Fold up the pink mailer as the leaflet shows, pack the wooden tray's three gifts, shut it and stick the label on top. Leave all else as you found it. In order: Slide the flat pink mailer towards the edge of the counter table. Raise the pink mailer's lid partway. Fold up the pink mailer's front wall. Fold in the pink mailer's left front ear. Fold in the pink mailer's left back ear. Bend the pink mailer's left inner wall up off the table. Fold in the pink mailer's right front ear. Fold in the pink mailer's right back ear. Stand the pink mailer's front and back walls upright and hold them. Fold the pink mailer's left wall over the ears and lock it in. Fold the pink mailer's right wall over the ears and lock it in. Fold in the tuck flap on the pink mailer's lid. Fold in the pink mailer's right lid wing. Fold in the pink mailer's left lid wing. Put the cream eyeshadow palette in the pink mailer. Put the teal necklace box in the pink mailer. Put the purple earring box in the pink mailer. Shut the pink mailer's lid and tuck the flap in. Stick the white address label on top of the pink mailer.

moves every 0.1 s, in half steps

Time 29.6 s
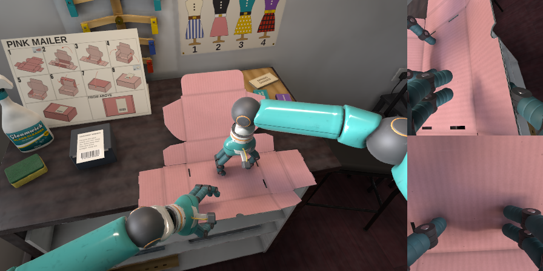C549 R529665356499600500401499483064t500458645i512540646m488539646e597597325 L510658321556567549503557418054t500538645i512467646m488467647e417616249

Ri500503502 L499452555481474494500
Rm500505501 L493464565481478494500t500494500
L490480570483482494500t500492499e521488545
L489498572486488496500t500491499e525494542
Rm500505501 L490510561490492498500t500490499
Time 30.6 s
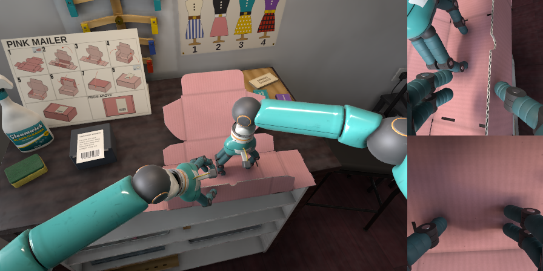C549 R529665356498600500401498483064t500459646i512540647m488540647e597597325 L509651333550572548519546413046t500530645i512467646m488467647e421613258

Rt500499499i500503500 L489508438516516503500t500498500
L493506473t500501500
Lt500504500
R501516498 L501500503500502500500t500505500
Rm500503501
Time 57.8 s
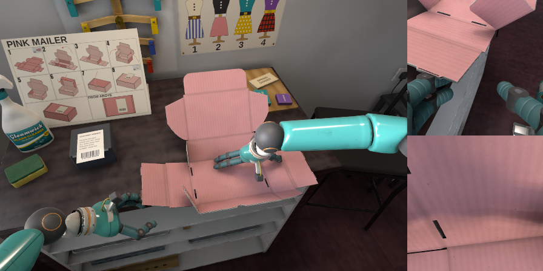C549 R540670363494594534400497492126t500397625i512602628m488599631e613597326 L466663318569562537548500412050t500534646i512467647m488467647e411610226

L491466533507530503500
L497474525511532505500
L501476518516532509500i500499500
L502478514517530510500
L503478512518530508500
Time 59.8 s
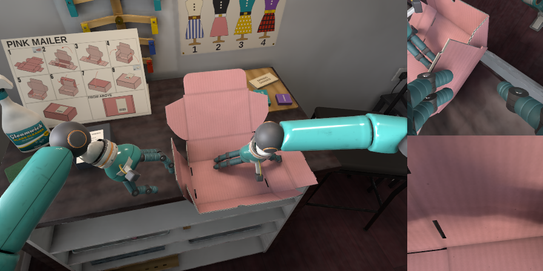C549 R540670363494594534400496492126t500397625i512602628m488599631e613597325 L477642332564577511441557442050t500534646i512467647m488467647e420613256

L523490513519526511500
R499524497 L525492513519528511500i500499500
L528494515518528513500i500499499
L532496517518528515500
L532498517516526514500
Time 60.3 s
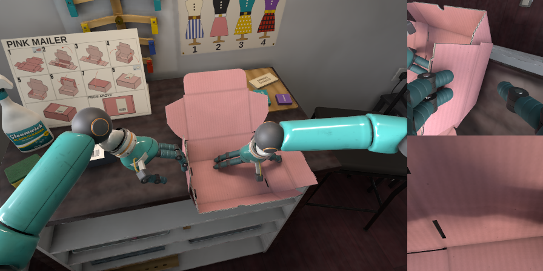C549 R539670363494594534400496492126t500397625i512602628m488599631e613597325 L485639335556582509423556471049t500534646i512468646m488467647e425612264

L537500515512522517500
L536502512507516519500
L500500504502508514500m500500499
L456500495
L427500491
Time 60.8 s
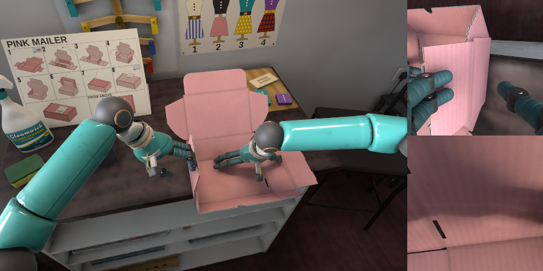C549 R539670363494594534400497492126t500397625i512602628m488599631e613597325 L486639336547588508413547484049t500534646i512467646m488468646e427610268

L422502489499500502500m500499500e473486463
L424508490500500504500i500500501
L426510489499500506500
L426500489497500512500
L433488492495500515500
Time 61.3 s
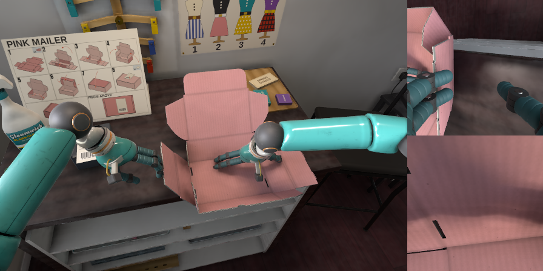C549 R539670363494594534400497492126t500397625i512602628m488599631e613597326 L466640332542590507411543484050t500534646i512467647m488467646e421607259

L460488497497500512500
L487498501
hold
hold
R507496499t500504504i500496503m500500501 L518488508499500506500t500504500i500496499m500496500
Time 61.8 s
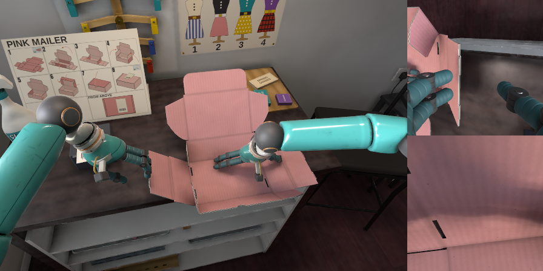C549 R540670363494594534400497492126t500398625i512602628m488599631e613597325 L461638332537593506409537483050t500534646i512467647m488467646e421604259

R513466499t500511508i500492506m500495504 L535474514499500513500t500508500i500493499m500492500
R526442496495498502500t500518511i500485510m500488508 L544468514499500513500t500507500m500493500
R536434488488496508500t500523513i500481512m500481511 L545470512499500513500i500495500
R547440479480492511500t500521510i500483509m500483509 L547478513497500512500
R553444476474490514500t500496500i500500499m500501499 L547488517497500512500
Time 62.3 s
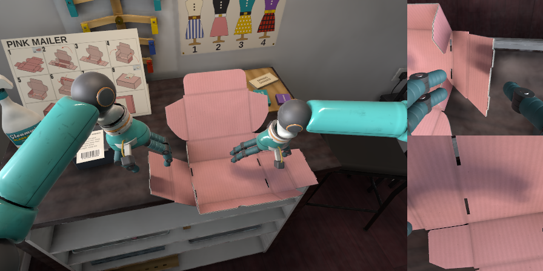C549 R549654360487597523401490488126t500423641i512582641m488582641e625590323 L472630336525597505405526483064t500541646i512460646m488460646e427600268

R558444474470490517500t500498502i500497502m500498502e580480473 L549496518498500510500
R559444472469490519500t500497502i500492505m500491505e575482470 L549502518498500510500
R556448473472494518500t500508505i500490506m500488507 L551504519498500510500
R548460476474498514500t500511505i500489505m500488505 L551506519498500510500
R528478486482502510500t500512503i500490502m500490502 L534504513499500506500
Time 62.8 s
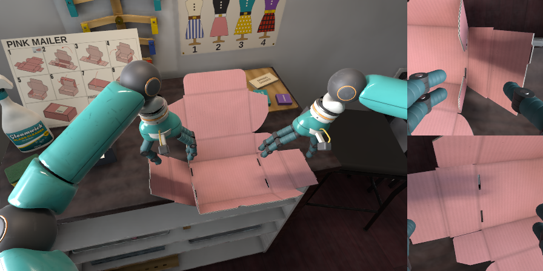C549 R563640352470595498405470487126t500424644i512574646m488573646e644586316 L486630340516599503403516483064t500541646i512460646m488460646e437598280

Rt500507502i500489502m500488501
R497504501498500499500t500504501i500486501m500487501
Rt500503500i500487500m500488500
Rt500508500i500489500m500489500
R502500501t500510500i500489500m500489500 L502500501
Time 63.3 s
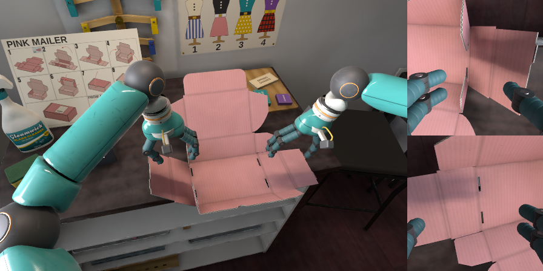C549 R563640352470595496405470488104t500435646i512556647m488555647e645586315 L486630341516599503403516482064t500541646i512460646m488460646e438598280

Rt500510500i500488500m500489500
Rt500509500i500488500m500489500
R501502498497502501500t500508500i500489500m500490500 L506502501499500502500
R511500494490510502500t500509500i500495500m500495500 L525502507500500504500
R519500491484520506500t500509500i500496500m500496500 L543502513499500508500e530482525
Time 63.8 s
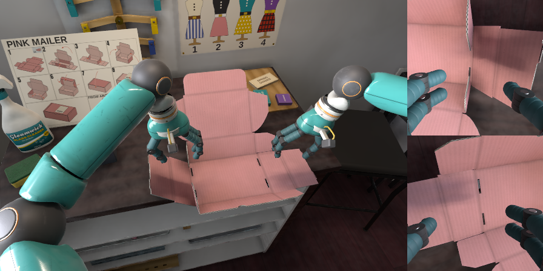C549 R565639351469595493405468495077t500448646i512542647m488542647e646586315 L490630342514599503403514482064t500541646i512460646m488460646e440597282

R520506489482526505500t500510500 L550504516498500510500e540472529
R516512490483528503500t500501500i500497500m500497500 L550508516498500510500e544482529
R512512492483530503500t500512499i500488499m500488499 L546512519499500508500
R512514492480532504500t500502500i500499500m500499500 L544520520499500506500
R513512491480532504500t500503500i500502500 L541526521499500506500
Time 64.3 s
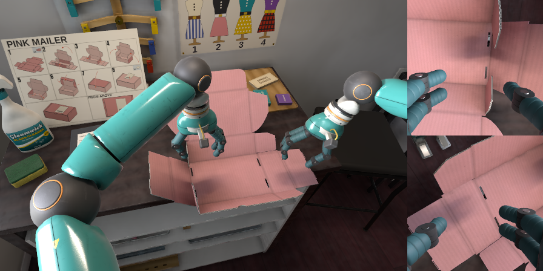C549 R569642349462591487410466527060t500459646i512536646m488536647e651588312 L503633347506600501402506482064t500541646i512460646m488460646e452594290

R513510491483530503500t500499500 L539530520499500506500
R513512491483530503500t500501500m500503500 L537532519499500506500
R513512491483530503500 L536534518500500504500
R513512491483530503500 L532534517500500504500
R512512492482530505500 L523536513
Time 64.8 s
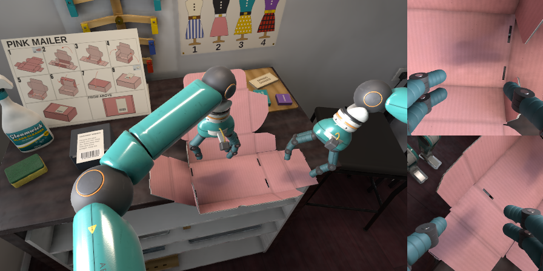C549 R572645346454588485424470557065t500459646i512540647m488540647e657589308 L512642352500600500402500482064t500541646i512460646m488460646e464597296

R515512491480530504500 L514538508
R513512491483530503500 L506540505
R513512491483530503500e518496484 L504540502
R513512491483530503500 L502540501
R513510491483530503500 L502540501
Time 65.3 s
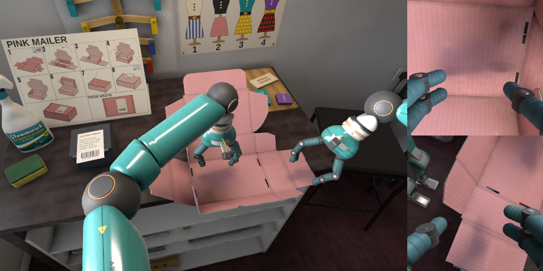C549 R576648343447583485445479581065t500459646i512540647m488540647e662590304 L514653353500600500402500482064t500541646i512460646m488460646e466603296

R513512491480530504500 L504540502
R513512491482530505500 L504540502
R513512491483530503500 L502538501e503512499
R513510491483530503500 L500528500
R511514490483528503500 L500518500
